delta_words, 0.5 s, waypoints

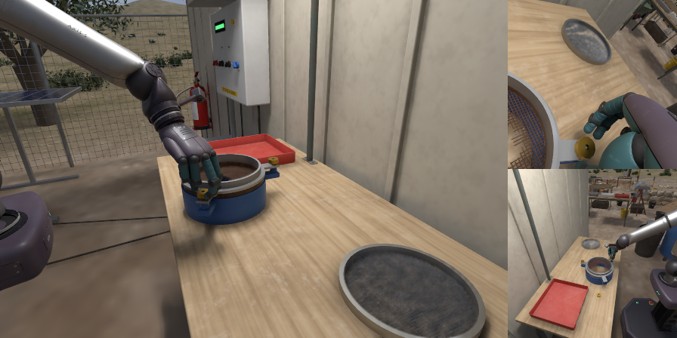R -116 255 520, 0 100 0, 76 0 -65, 34, tips 15 22 124, 23 71 125, 6 72 125, -10 41 67, -21 40 59. Base. Camera 1162, -2 39 92, 100 4 0

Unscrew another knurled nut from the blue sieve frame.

R down 3 cw 68t500500500i501500500m499500500r500500500l500500500 B500500500
